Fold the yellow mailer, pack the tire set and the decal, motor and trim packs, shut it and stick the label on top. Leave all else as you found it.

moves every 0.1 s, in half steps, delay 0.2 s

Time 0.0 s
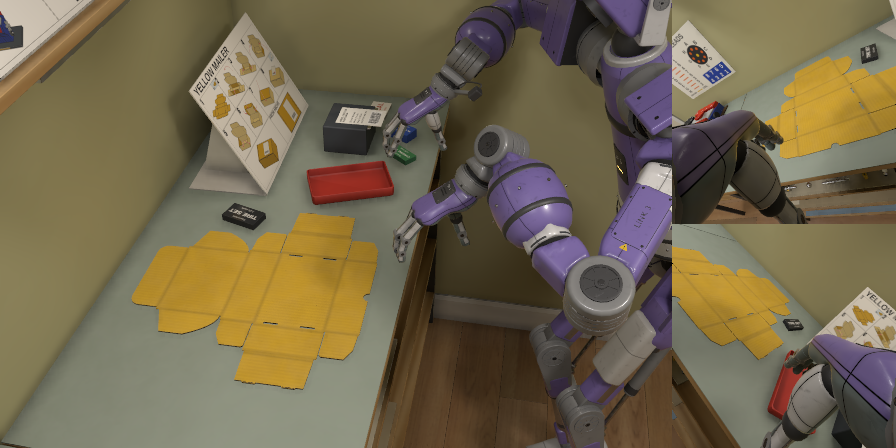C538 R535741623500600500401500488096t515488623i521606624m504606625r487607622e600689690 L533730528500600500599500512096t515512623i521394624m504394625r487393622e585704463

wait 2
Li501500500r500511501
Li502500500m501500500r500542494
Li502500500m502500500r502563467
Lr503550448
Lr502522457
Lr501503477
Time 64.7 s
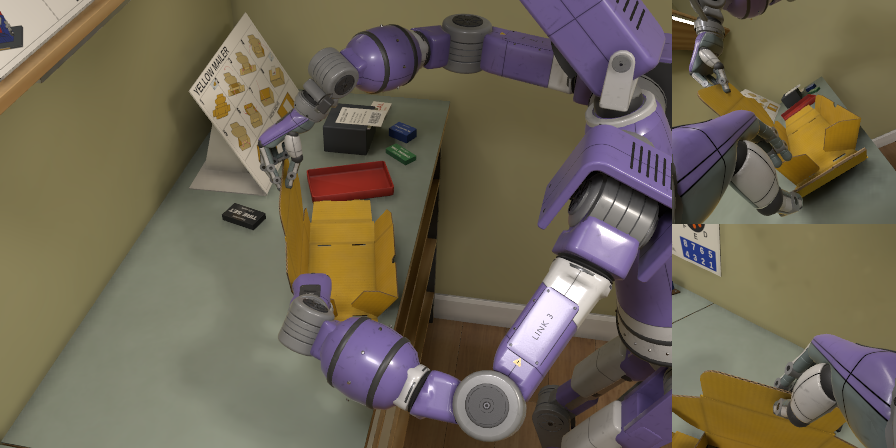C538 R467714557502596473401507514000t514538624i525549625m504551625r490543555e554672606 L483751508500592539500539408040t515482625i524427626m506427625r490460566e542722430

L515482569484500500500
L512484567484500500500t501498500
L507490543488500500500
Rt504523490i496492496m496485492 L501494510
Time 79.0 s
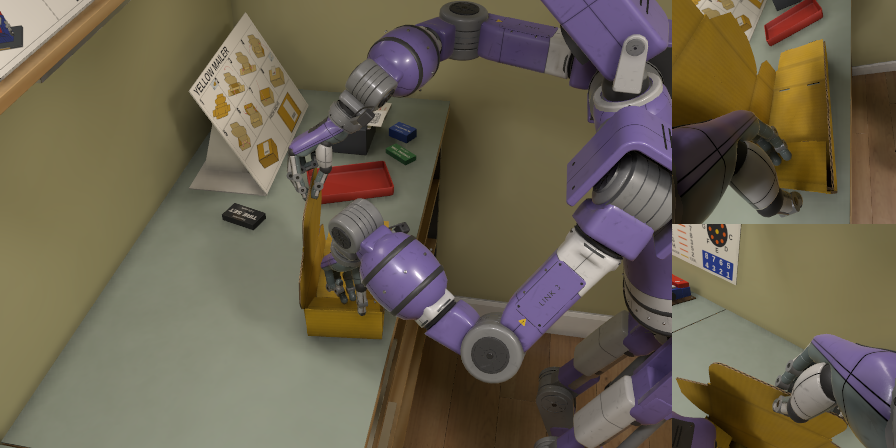C538 R479714549495596474401498512000t515540624i524553625m505553625r490544556e554671618 L497757520510597477535475410040t515481624i524426625m507425624r490460566e551734468

L485518494540542503500t501481495i499510498m500508499r500500497
L489516498528522500500t499509502i501495501m500498502r500500502
L495512501511510502500t498515503i501493502m500495503
L495510504496506502500t498516503i501492502m500494503
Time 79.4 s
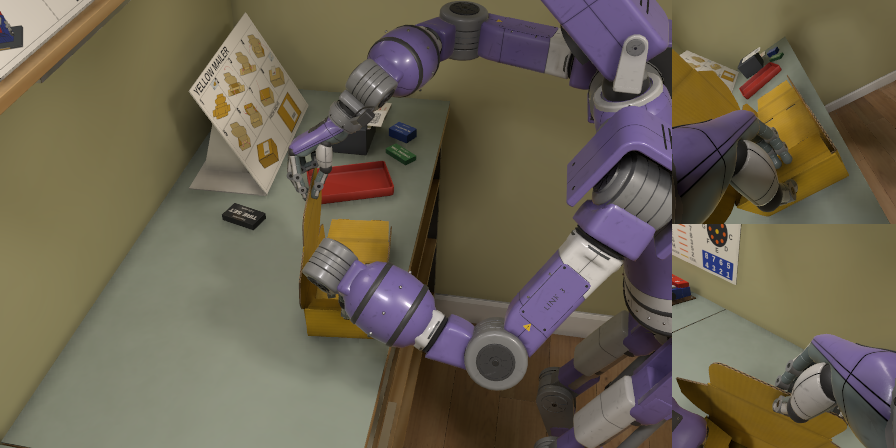C538 R479714549495596474401498512000t515540624i524553625m505553625r490544556e554671618 L494759519501600504493504400020t516467622i523433624m506431623r490460563e551733465

L497516501490504501500t500505501
L498526496487504502500i500500499
L499532495489502503500t500498499i500502499
Rt502522490i497488494 L499532495492502502500t500498500m500501500
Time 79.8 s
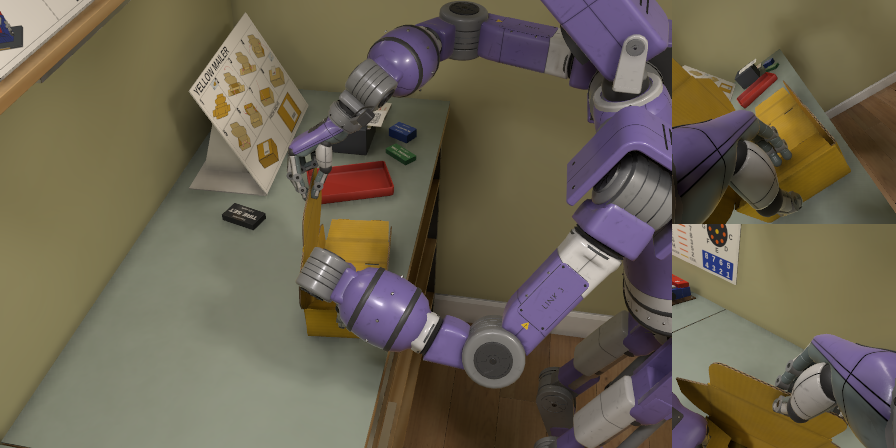C538 R479714549495596474401498512000t515540624i524553625m505553625r490544556e554671618 L493761520501600506487506401042t514482625i524425626m506425626r490460566e550733465

L500528496t500499500m500502500
L499526497i499502500
Lm500502499
hold
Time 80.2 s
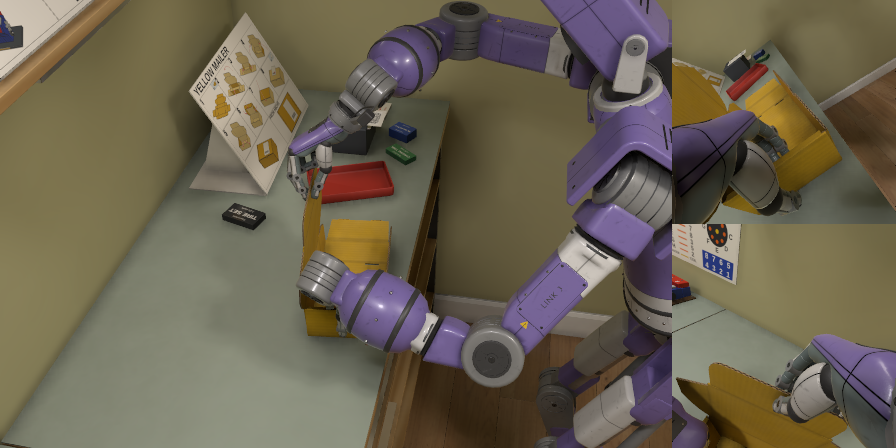C538 R479714549495596474401498512000t515540624i524552625m505553625r490544556e554671618 L493766519500600500485500401040t515480625i524425625m506425626r490460566e550733465

L499514497i500502500m500502499
hold
Lt500497500i500501500m500501500
L499508495501498498500t500495500i500499500
L499504495504500498500t500495500
L499500495504500498500t500495500
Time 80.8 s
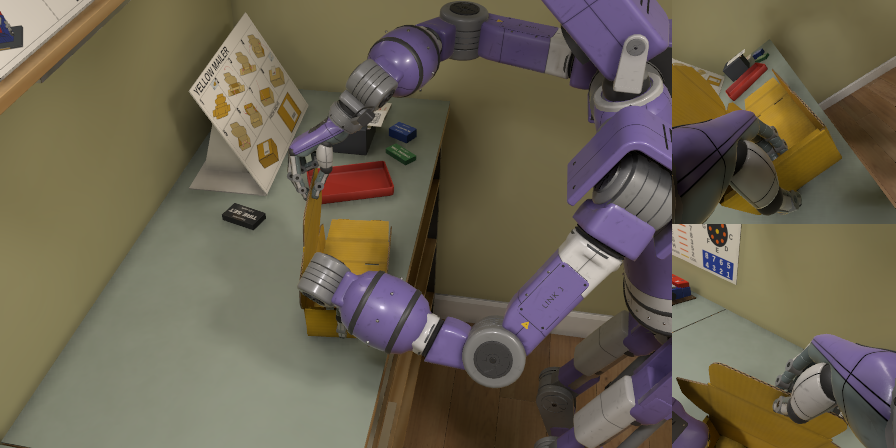C538 R480714549495596474401498512000t515540624i524552625m505553625r490544556e554671618 L493767519499600500485500401039t515480625i524426625m506426625r490460564e550733466

L496496495504498498500t500495500
L498496496503498499500t500495500
Lt500495500i500501500m500502499
Lt500496500
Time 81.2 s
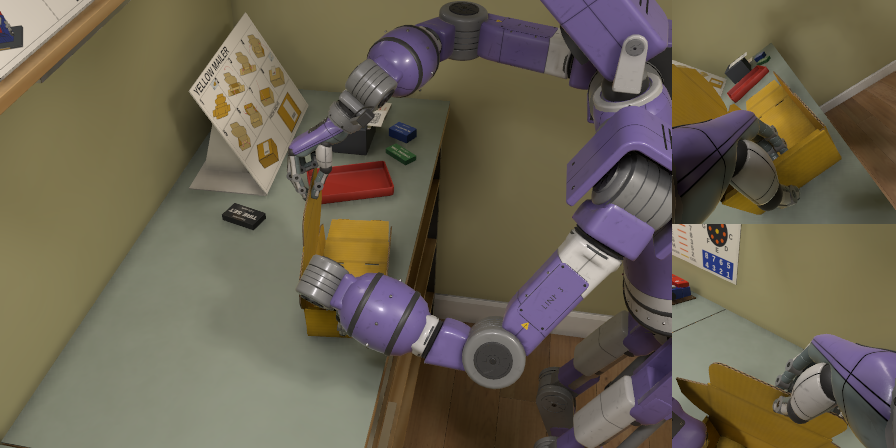C538 R479714549495596474401498512000t515540624i524552625m505553625r490544556e554671618 L493766518501600503485503401034t515473625i524424625m506424626r490460566e550733465

Lt500496500
Lt500496500i500501500m500501500
Lt500496500
Lt500496500
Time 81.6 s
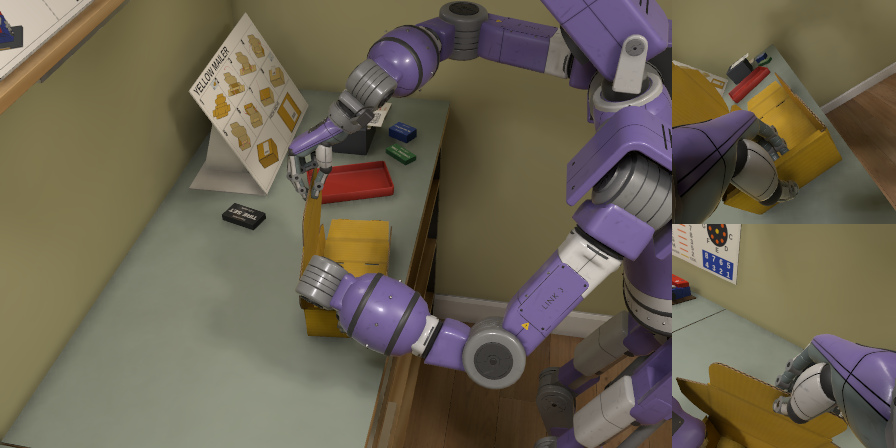C538 R479714549495596474401498512000t515540624i524552625m505553625r490544556e554671618 L493766518501600503485503401029t515467625i524423626m506424626r490460566e550733465

Lt500496500
Lt500496500
L498502499t500494497i500504499m500505498r500500499
L498502499507500500500t502481492i499512498m499512496r500500497
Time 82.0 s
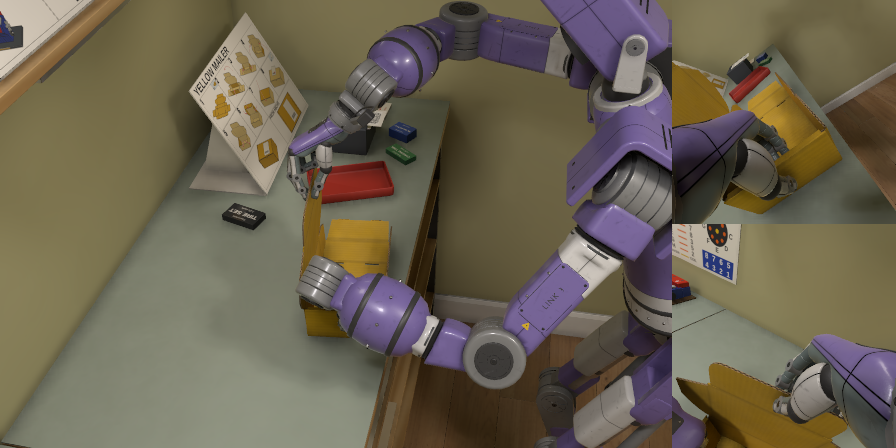C538 R479714549495596474401498512000t515540624i524552625m505553625r490544556e554671618 L493766518500600503485503401025t515463625i524423626m506424626r490460566e550733465

L498500496515500497500t504470484i498518496m499518494
L498498496518500497500t504468483i498517496m499516495r500500497
L498498499518500497500i498515496r500500497
L498498499520500498500m500514495
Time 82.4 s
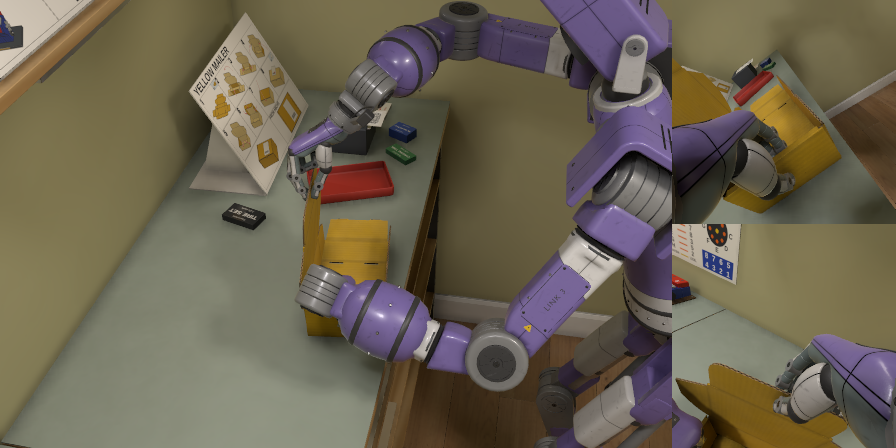C538 R479714549495596474401498512000t515540624i524552625m505553625r490544556e554671618 L492766518502599510485510402014t516458623i523429625m506430624r490460564e551733464

L498498499519500499500r500500497
L500498500519500499500
L500498500518500497500t503473485r500499497
L500498500518500497500
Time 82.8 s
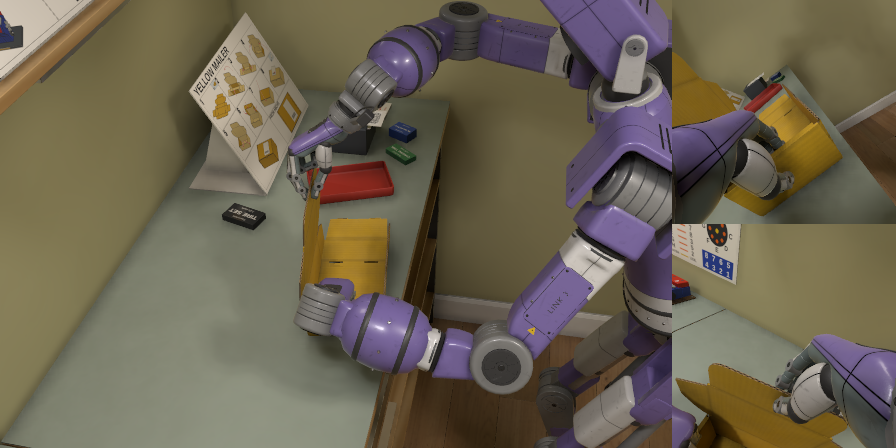C538 R479714549495596474401498512000t514540624i524552625m505553625r490544556e554671618 L492766517503597523485523404012t516456622i523429625m506430624r490460560e552734464

L498496499520500498500
L500498500520500498500t503475487i499514496r500499498
L500498500518500497500
L500498500513500498500
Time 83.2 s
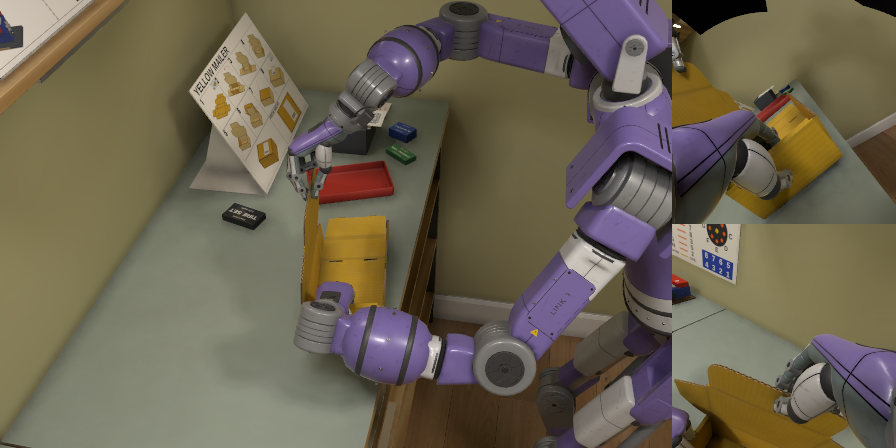C538 R479714549495596474401498512000t514540624i524552625m505553625r490544556e554671618 L492765517505594534486534407009t516454621i523430625m506431624r490459558e553735464

L499498502504500500500i499513496m500512495r500499499
L500498504492502502500
L501500505482502503500
L500502507477500503500
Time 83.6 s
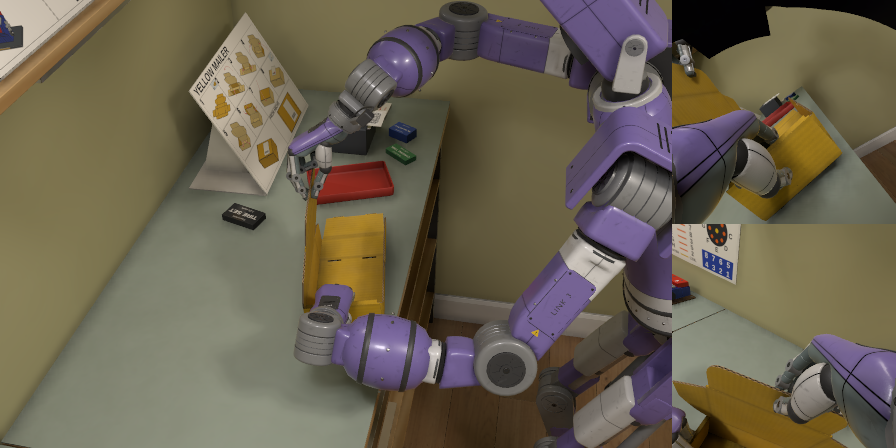C538 R479714549495596474401498512000t514540624i524552625m505553625r490544556e554671618 L492765517506591540487541410004t516452621i523433624m507434624r490457556e554735465

L500502507475500504500
L499504506475500504500t501477488i499513496m499511496
L498504508476500502500
L499506506483500502500
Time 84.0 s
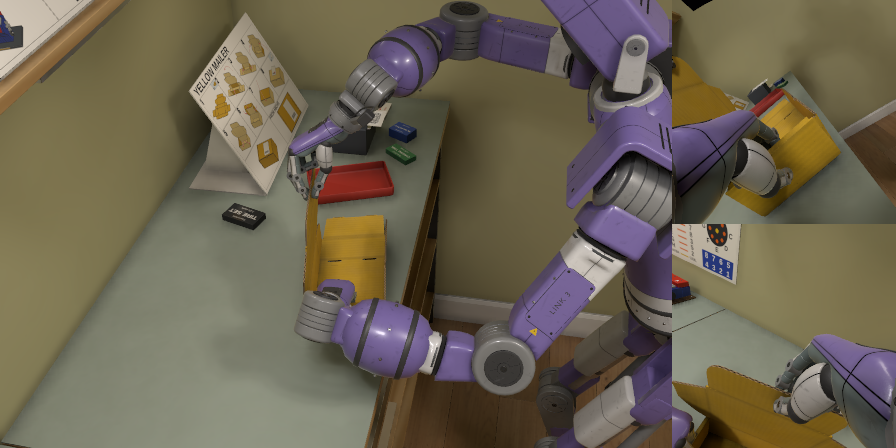C538 R479714549495597474401498512000t514540624i524552625m505553625r490544556e554671618 L493765517503597524485525404004t516452621i523433624m507434623r490457555e553735464

Lt501476487i498514496m499512495
hold
hold
R491508499500498496500t502512496i499494498m500495498
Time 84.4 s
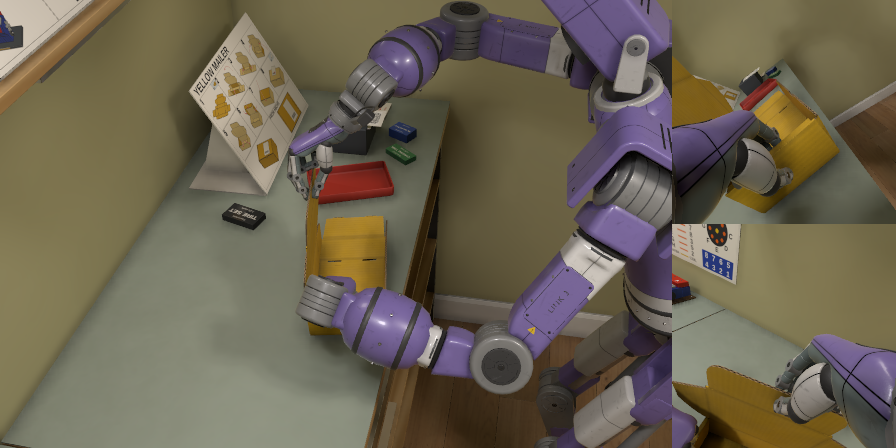C538 R480714549495597474401498512000t514540624i524552625m505553625r490544556e554671618 L493765517501599516485516402004t516452622i524433624m506434624r490457554e552734464

R485506503500494493500t500501500i500499500m500499500
R481502505500492493500t500499500i500501500m500501500
R482500503500492493500t500499500i499502500m500502500
R487500502t500499500i500502500m500503500e496492491
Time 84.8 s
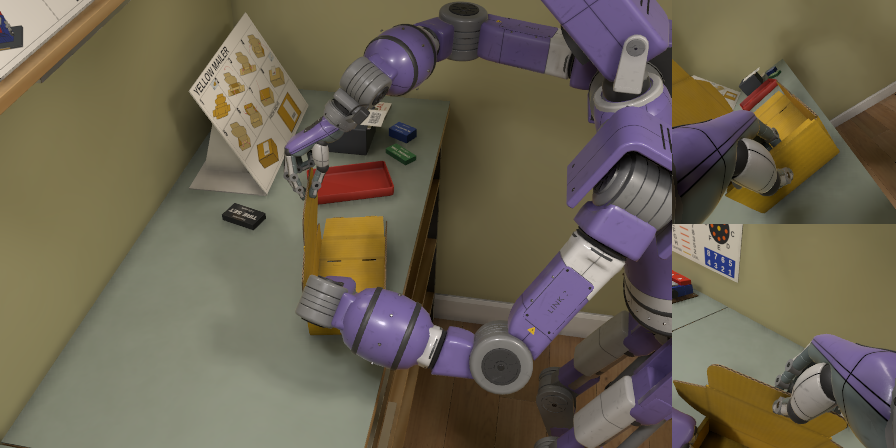C538 R478714550498597474400501509000t514538624i524553625m505553625r490544556e554671617 L493766517501599516485516402004t516452622i523433624m506434624r490457554e552734464

Rt500498500i500503500m500503500
Rt500491500i500509500m500508500r500498504
Rt501487500i500514500m500513500r500497506 Lt501476487i498515495m499513495
Rt501486500i500515500m501515500r500497507
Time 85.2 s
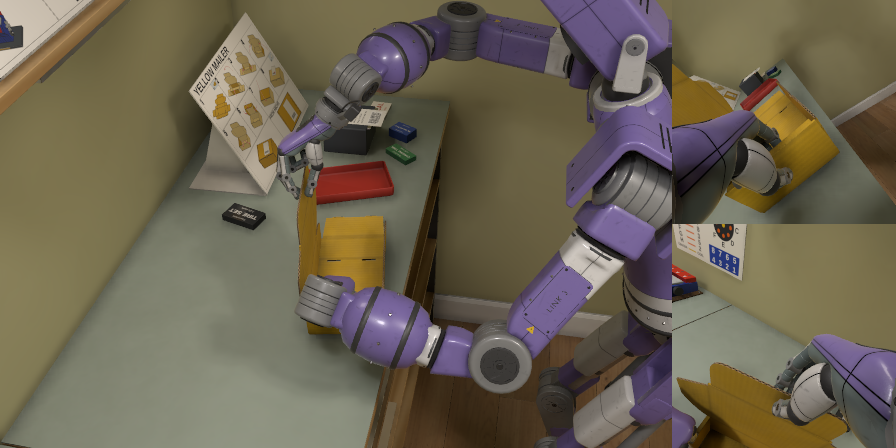C538 R476714550502597474400503506005t514536625i524556625m505557625r490543556e553670615 L492766518501599516485516402004t516452622i523433624m506434624r490457554e552734464

R500496500i500510500r500499505
R500468500t500495500i500505500r500500504
R506440501 L500504500
R540444503502498508500
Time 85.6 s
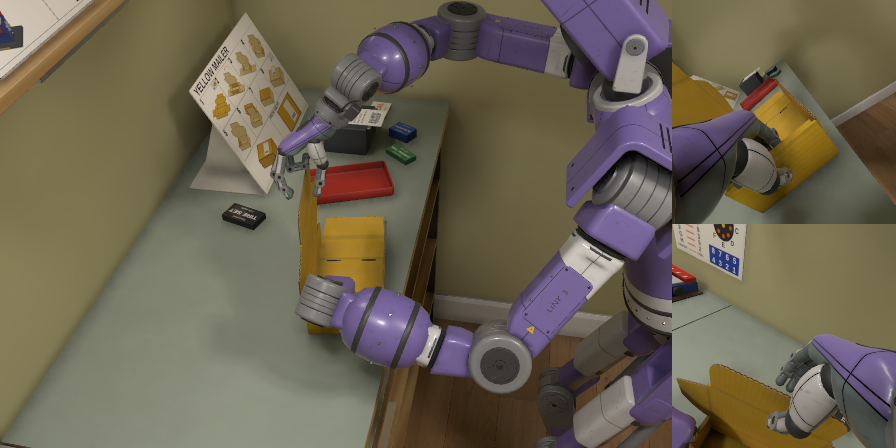C538 R476713550502597474400503507035t515522625i524572625m506572625r490540564e553670615 L492766518501599516485516402004t516452622i523433624m506434624r490457554e552734464

R578470502505496515500r500500501
R602496500507496520500e541490561 Lt501477488i499516495
R609518496507496523500e539498553
R604550489510496527500e525520536
